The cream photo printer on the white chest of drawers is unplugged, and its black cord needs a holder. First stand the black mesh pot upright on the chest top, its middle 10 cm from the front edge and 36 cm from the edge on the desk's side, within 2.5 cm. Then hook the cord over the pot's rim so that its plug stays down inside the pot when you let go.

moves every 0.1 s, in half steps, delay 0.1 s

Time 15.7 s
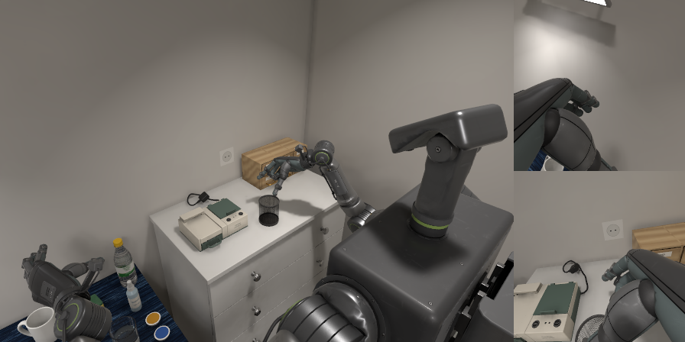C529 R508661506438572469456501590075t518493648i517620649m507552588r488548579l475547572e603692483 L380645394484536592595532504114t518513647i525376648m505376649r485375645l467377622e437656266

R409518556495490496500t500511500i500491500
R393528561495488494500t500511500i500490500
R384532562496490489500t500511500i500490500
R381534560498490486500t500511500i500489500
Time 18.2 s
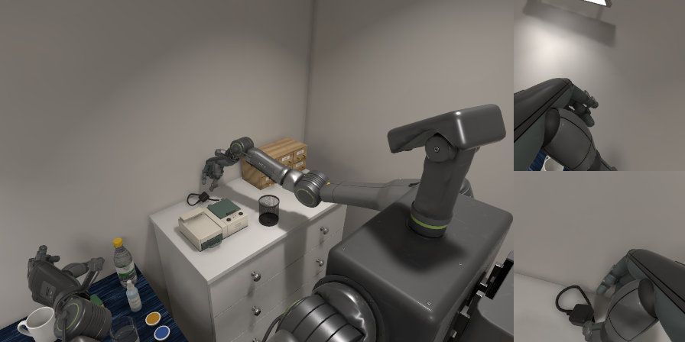C529 R446680536466591475441500581030t518523648i518588649m507552588r488548579l475547571e549651481 L380645394484536592595531504094t518513647i521376648m505427632r485418639l469403630e437655266

Lr501508469l502518453
Lm500502492r501501491l500500476
Lm500500494r501500497
R502504497 Lr500499495l501500496
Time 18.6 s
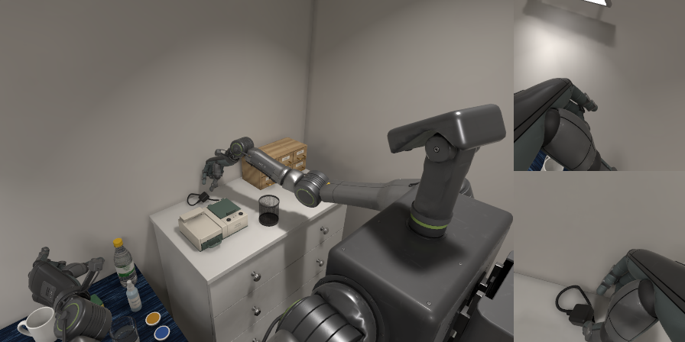C529 R446680536466591475441500581030t518523648i518588649m507552588r488548579l475547571e549651481 L380645394484536592595531504080t518513647i518381649m507449593r488453584l474454575e437655266

R498514493 Lr500499495l501500498
R493530490 Lr500500497
R488542486 Lr500500499
R487548485
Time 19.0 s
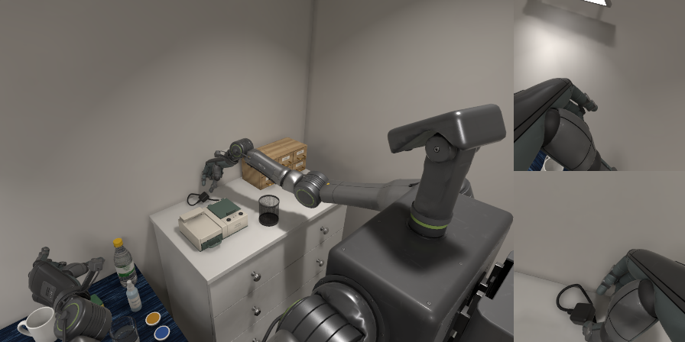C529 R445683536466591475441500581030t518523648i518588649m507552588r488548579l475547571e549652480 L380645394484536592595532504080t518513647i518381649m507448588r488452579l475454571e437655266

R487546485
R491534485
R496518489
hold
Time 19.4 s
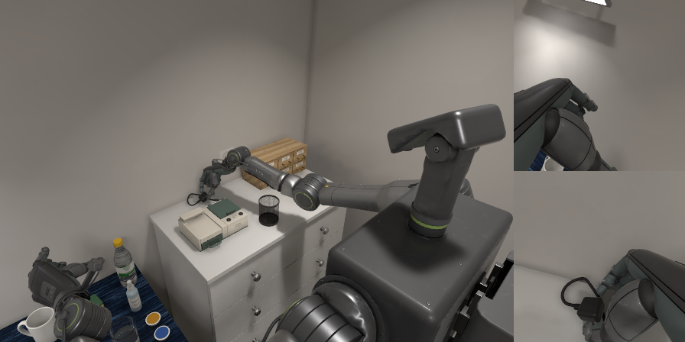C529 R442690534466591475441501581030t518523648i518588649m507552588r488548579l475547571e547653478 L380645394484536592595531504080t518513647i518381649m507448588r488453579l475454571e437655266

R504500498
hold
hold
hold
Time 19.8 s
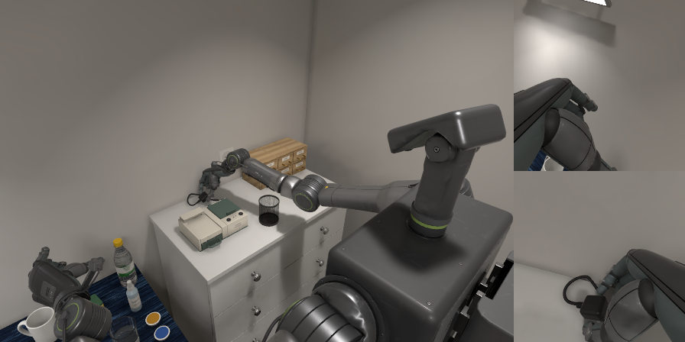C529 R442692533466591475441500581030t518523648i518588649m507552588r488548579l475547571e547654477 L380645394484536592595532504080t518513647i518381649m507448588r488453579l475454571e437655266

hold
R505496496
hold
hold
hold
